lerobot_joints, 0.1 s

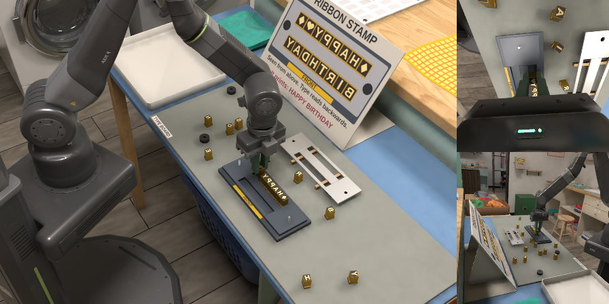R joints 48 44 94 0 42 66, 324 -395 68, 0 0 -100, 92 -40 0, 15. Torso joints 445. Base. Camera -471 -849 1072, 57 39 -72, 56 -83 -1
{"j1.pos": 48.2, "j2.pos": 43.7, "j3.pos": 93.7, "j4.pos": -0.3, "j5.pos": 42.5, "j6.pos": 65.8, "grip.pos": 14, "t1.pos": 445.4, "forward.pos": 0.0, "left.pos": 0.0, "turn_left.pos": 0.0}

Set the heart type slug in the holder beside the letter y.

{"j1.pos": 48.5, "j2.pos": 44.5, "j3.pos": 93.6, "j4.pos": -0.3, "j5.pos": 41.9, "j6.pos": 65.5, "grip.pos": 0, "t1.pos": 445.4, "forward.pos": 0.1, "left.pos": 0.2, "turn_left.pos": 0.0}
